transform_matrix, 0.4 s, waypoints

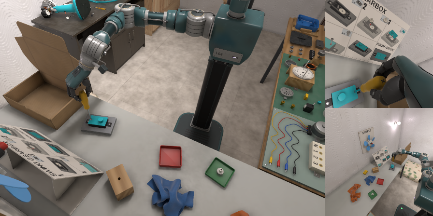R 543 -510 992, -1 0 -100, 84 -55 -1, 19, tips 16 27 125, 24 62 125, 6 60 125, -10 43 55, -22 41 50. Base. Camera 1000 -4 1645, -62 -20 -76, -36 93 5
matrix: 0.548 0.837 -0.009 0.543 0.837 -0.548 -0.004 -0.510 -0.008 -0.006 -1.000 0.992; gripper: 0.019; thumb: 0.016 0.027 0.125; index: 0.024 0.062 0.125; middle: 0.006 0.060 0.125; ring: -0.010 0.043 0.055; little: -0.022 0.041 0.050
base: 0.000 0.000 0.000

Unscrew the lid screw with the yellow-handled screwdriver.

matrix: 0.385 0.923 0.000 0.545 0.923 -0.385 -0.007 -0.511 -0.007 0.002 -1.000 0.998; gripper: 0.005; thumb: 0.018 0.047 0.118; index: 0.021 0.048 0.120; middle: 0.006 0.057 0.124; ring: -0.010 0.042 0.056
base: 0.001 0.000 0.000
